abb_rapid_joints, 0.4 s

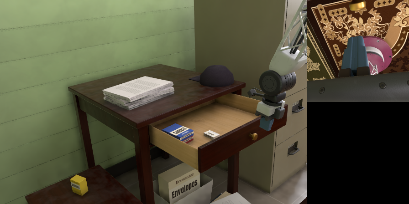R joints -44 3 35 118 1 14 -1, 452 418 110, 13 13 -98, 70 -71 0, 0. Camera -573 668 607, 92 16 -35, 14 -99 -8
MoveAbsJ [-44.0,3.0,34.9,117.5,0.7,14.4,-1.1], vmax, fine, tool0;
g_MoveTo 0.0;

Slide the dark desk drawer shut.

MoveAbsJ [-43.3,6.5,38.4,116.0,3.0,7.5,-4.1], vmax, fine, tool0;
g_MoveTo 0.5;
